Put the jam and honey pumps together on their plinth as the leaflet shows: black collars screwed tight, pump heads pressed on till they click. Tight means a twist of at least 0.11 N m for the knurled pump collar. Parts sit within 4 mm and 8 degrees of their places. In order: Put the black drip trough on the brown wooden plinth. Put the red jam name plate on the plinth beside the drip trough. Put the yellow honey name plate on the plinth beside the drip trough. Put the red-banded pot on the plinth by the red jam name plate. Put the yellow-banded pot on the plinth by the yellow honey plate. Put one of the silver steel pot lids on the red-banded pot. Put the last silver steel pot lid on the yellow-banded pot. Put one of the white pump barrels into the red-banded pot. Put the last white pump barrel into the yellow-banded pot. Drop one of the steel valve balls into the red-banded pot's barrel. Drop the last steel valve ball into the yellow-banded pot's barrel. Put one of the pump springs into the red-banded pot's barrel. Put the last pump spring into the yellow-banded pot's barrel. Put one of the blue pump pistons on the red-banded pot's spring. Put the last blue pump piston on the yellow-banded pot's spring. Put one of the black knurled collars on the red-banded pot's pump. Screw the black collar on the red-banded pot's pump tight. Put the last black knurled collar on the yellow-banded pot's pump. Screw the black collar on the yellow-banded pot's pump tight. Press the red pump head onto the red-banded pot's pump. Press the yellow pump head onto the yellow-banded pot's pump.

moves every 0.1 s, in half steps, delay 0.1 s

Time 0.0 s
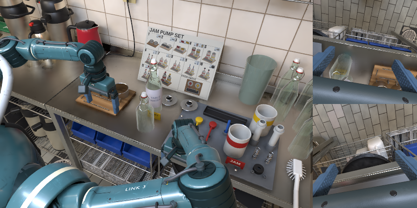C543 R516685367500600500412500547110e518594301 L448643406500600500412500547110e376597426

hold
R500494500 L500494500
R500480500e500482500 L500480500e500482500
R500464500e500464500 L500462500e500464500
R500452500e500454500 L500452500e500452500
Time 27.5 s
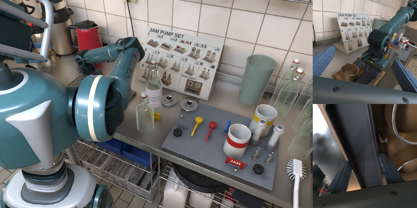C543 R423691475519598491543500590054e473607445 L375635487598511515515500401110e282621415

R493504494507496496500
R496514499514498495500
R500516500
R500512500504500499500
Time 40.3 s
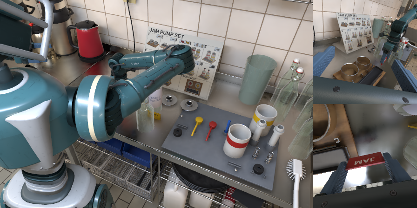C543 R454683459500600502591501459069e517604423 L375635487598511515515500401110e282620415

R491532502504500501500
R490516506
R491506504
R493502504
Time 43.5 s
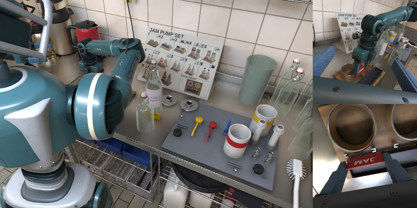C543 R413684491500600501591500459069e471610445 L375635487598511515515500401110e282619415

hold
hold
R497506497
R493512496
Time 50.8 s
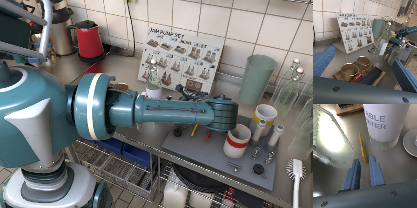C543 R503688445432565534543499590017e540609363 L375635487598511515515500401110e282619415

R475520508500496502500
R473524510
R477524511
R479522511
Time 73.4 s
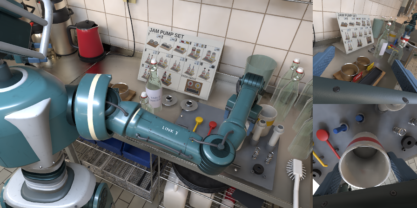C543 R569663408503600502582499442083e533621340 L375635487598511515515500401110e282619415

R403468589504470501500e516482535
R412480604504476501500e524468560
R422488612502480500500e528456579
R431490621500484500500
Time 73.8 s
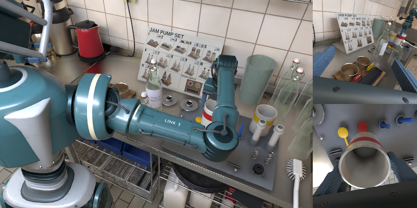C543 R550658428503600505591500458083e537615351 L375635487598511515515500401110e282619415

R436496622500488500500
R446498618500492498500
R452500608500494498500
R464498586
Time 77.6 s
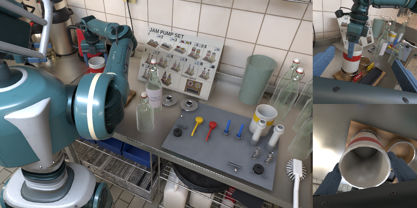C543 R419663504500600502600500509083e467597445 L375635487598511515515500401110e282619415

R502518499
R500530498500500500500
R500544500
R502544500
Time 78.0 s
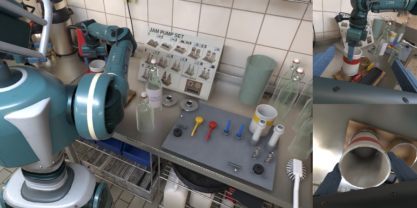C543 R419669504500600502600499510083e466601445 L375635487598511515515500401110e282619415

R500534500
R500516500
R500504500500500498500
hold
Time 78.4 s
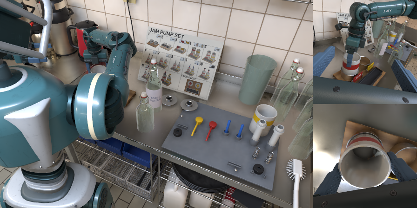C543 R419675504500600502600499510083e466603445 L375635487598511515515500401110e282619415

hold
R502502500500500500516
hold
hold
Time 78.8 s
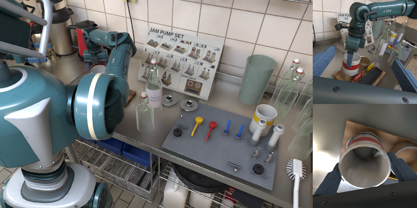C543 R419675504500600502600499509090e466604445 L375635487598511515515500401110e282619415

hold
hold
hold
R498470500
R500438500
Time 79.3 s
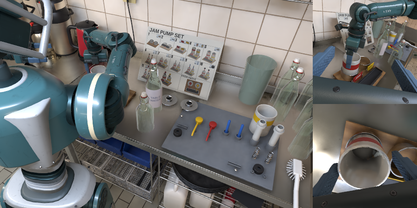C543 R419675504501600502600499510099e466602445 L375635487598511515515500401110e282619415

R513410497
R531402493501500502500
R565412487503502503500
R598432479505502503500
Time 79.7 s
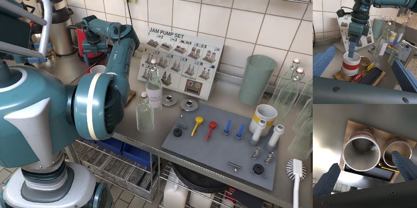C543 R424656503500600503600500509099e475591443 L375635487598510515515500401110e282619415

R622450475506504501500
R628460474508506502500e614466448
R631468473508508502500
R631472473505508503500
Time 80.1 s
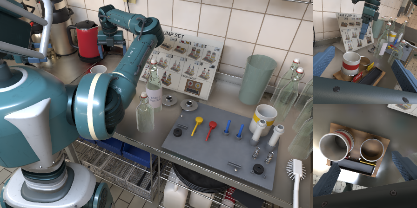C543 R449646498499600509600501506099e500584432 L375635487598510515515500401110e282619415

R633480472506512501500
R631486471506514501503
R622490473506516500500
R611494476506516500500e554502441
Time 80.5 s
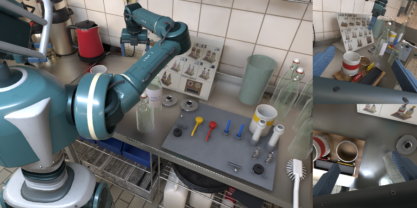C543 R476642493498599514600502497102e518585418 L375635487598511515515500401110e282619415

R585496482504514499500e538502454
R565498486502510499500
R575502482502512499500
R599504475504516499503
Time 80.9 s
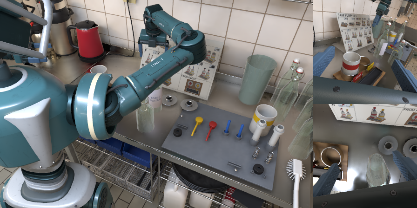C543 R494641490500598518599502488102e525586408 L375635487598511515515500401110e282619415

R620506466506518500500
R626508459509518498500
R627512454509520498500
R624514449507518498500e531528427
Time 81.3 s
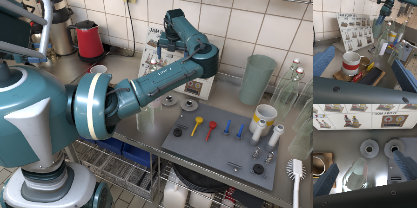C543 R519642483503597523597503475105e534592393 L375635487598511515515500401110e282619415

R618518447507516498500e524524430
R605518450507516498500
R580516460505512497500
R557512469503508497500
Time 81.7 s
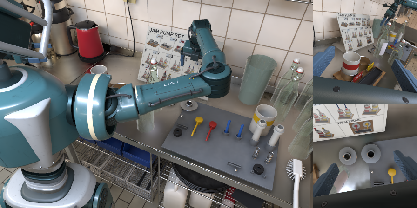C543 R543645472507596527593503464105e538598380 L375635487598511515515500401110e282619415

R565514465503510497500
R584518453505514497500
R604524439507518496500
R614524434507520496500
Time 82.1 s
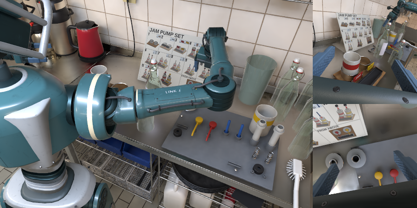C543 R558648464511595529590503457105e540603371 L375635487598511515515500401110e282619415

R618522431506522493500
R614520432504524493500
R595518443503524495500
R575512455503520495500
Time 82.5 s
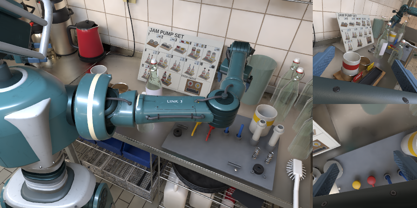C543 R583653450520593531582502443105e540607364 L375635487598511515515500401110e282619415

R565510463503518495500
R564510460501518494500
R576514451501522494500
R589518442501524494500
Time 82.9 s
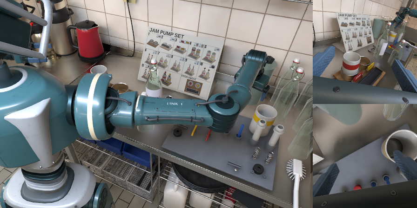C543 R595655443526592530575501434105e540608363 L375635487598511515515500401110e282619415

R582520446501518494500
R562518460501510496500
R534510478501506496500
R512504493500502498500
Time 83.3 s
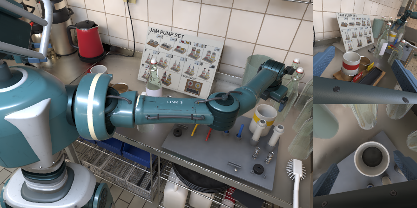C543 R613659432532591527565499424105e540607365 L375635487598511515515500401110e282619415

hold
hold
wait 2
R500498500
hold
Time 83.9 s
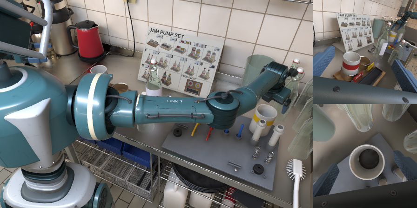C543 R613659432533590527565499424105e540607365 L375635487598511515515500401110e282619415

hold
hold
R500524500 L500502500
R500544500
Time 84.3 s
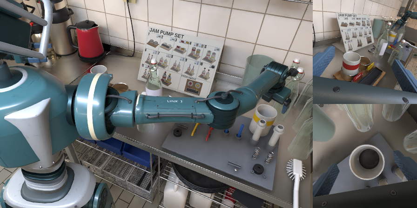C543 R613661432533590527565499424105e540607365 L375635487598511515515500401110e282619415

R502550500
R502544500
R500540500
R500532500500500498500
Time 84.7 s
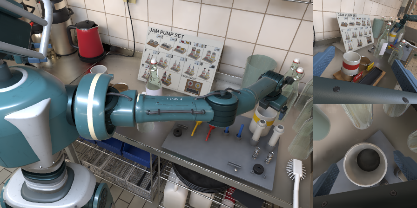C543 R613671432532591527565500424105e540607367 L375635487598511515515500401110e282619415

R502520500
hold
hold
R500500498500500500460
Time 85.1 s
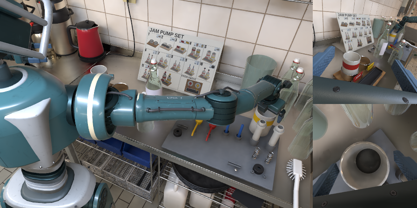C543 R613674433533590527565499424105e540607368 L375635487598511515515500401110e282619415

R500500498500500500460
R500500500500500500460
R500500500500500500460
R500500500500500500460
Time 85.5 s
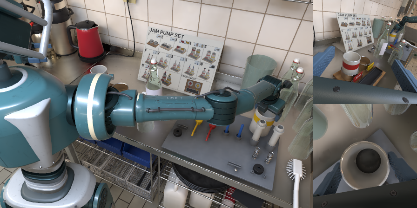C543 R613674432533590528565499424083e540607368 L375635487598511515515500401110e282619415

R500500500500500500490
R500500500500500500490
R500500500500500500490
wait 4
R498472501
R490442506500496502500
R465420524502482500500
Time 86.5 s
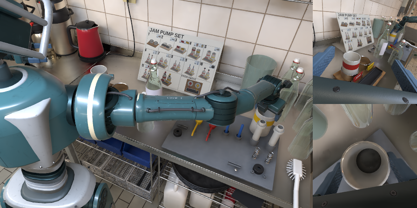C543 R613670433533590527565499424082e540607366 L375635487598511515515500401110e282619415

R435418544504466499500
R408432563507454498500
R392450576506446500500
R386466583506446501500
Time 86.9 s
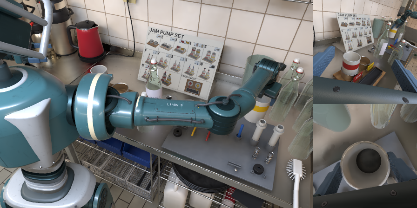C543 R598655442526589537582500443082e539608360 L375635487598511515515500401110e282619415

R383476586504448501500
R385486587503452503500
R395492581501456502500
R420496562501466502500
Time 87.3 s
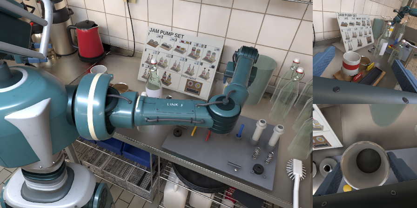C543 R574651459510589545597502476082e540606365 L375635487598511515515500401110e282619415

R441498547500476502500
R441498545500480502500
R426498556500476502500
R404496569500474502500e493478554
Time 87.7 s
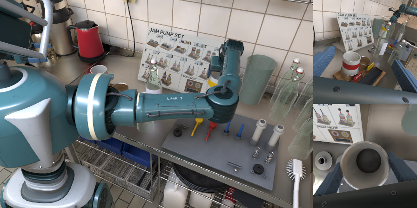C543 R560651470500589545600503495082e540604372 L375635487598511515515500401110e282619415

R392496576498474501500
R386490577498478501500
R384494570496484501500
R389492565496490499500
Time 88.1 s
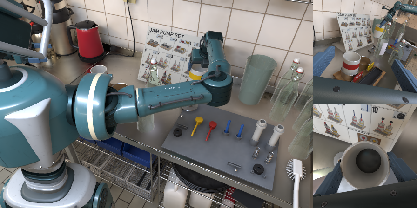C543 R537651485491590542599504512082e537599387 L375635487598511515515500401110e282619415

R399490557496494499500e477478566
R424490541e480476548
R443490529e484486537
R435492529499502498500e480486540
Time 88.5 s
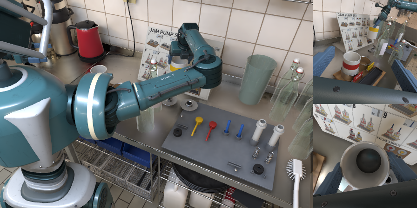C543 R518649495490591540599504515082e533596398 L375635487598511515515500401110e282619415

R408494537497502497500
R384494537499504498500
R373498530499506498500
R370508515500506498500
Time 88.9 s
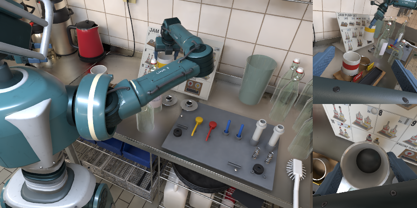C543 R498649502493592539599502513082e526592410 L375635487598511515515500401110e282619415

R376512502500508498500
R399514493500508500500e466482537
R423512487500506500500
R435514482502506499500
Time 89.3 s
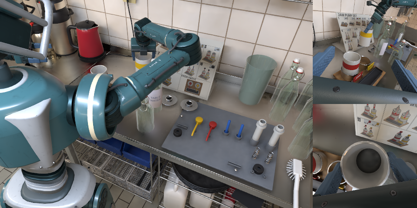C543 R474652502496592540600501508082e519589418 L375635487598511515515500401110e282619415

R428518476502506499500
R412524472502508499500
R403528469502508499500
R415528470502506499500
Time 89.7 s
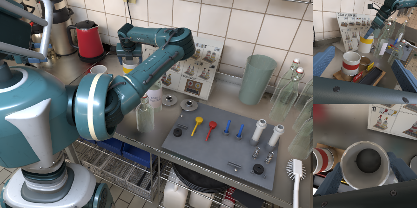C543 R457656496498591542600501503082e512588424 L375635487598511515515500401110e282619415

R436522476
R465514485500502500500
hold
hold
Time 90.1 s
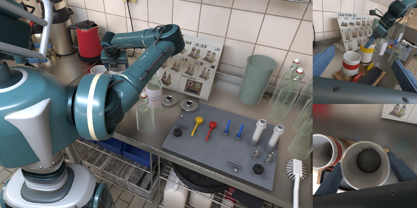C543 R446661492499590543600500501082e507588428 L375635487598511515515500401110e282619415

hold
R500488500500482500500
R498482501500466498500e514490487
R498490501502464499500
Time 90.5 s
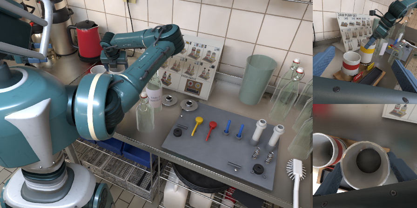C543 R446660492496591542600500509082e509588427 L375635487598511515515500401110e282619415

R498504500502470500500
R500508500500482500500 L500500500
hold
hold
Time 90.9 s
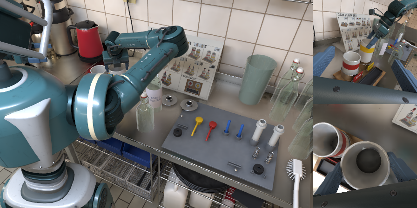C543 R446660492489590542596499527082e510589426 L375635487598511515515500401110e282619415

hold
R499506498
R499514498
R499518498
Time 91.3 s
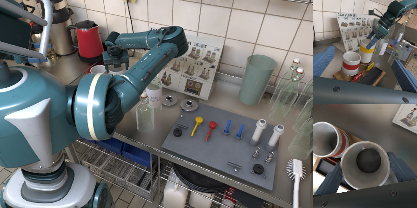C543 R445662492489590541596499526082e510589426 L375635487598511515515500401110e282619415

R500518500
R500530500
R500544500
R502544500
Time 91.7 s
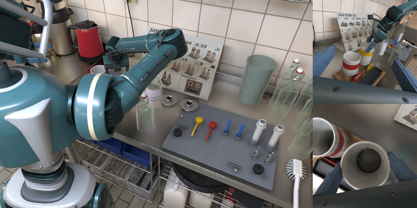C543 R445667492489590541596499527082e510591427 L375635487598511515515500401110e282619415

R502532499
R500514498
R500504498500500498500
hold
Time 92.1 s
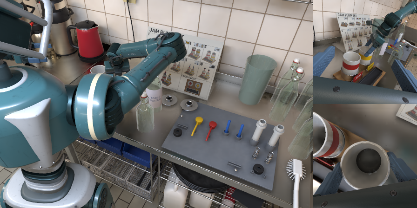C543 R445672492489590542596499527082e509595428 L375635487598511515515500401110e282619415

hold
R502502500500500500517
hold
hold
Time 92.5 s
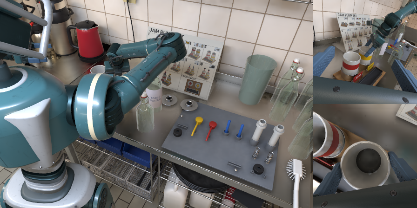C543 R445673492489590542596500527095e510595428 L375635487598511515515500401110e282619415

hold
hold
hold
R498468500e499476496
R502436500498498500500
